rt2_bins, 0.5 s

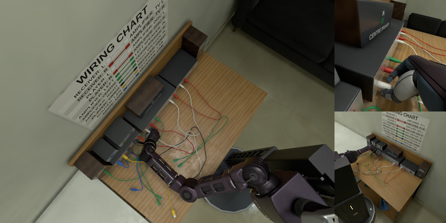R 301 -606 43, 9 -48 -87, -98 -20 0, 8, tips 12 25 104, 13 53 106, 6 38 53, -8 36 48, -18 35 43. Base. Camera 323 -395 1240, -14 -20 -97, -79 61 0

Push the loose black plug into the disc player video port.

0 123 147 158 127 127 140 215 129 128 128 128 127 128 128 127 132 128 126 133 129 126 131 128 128 128
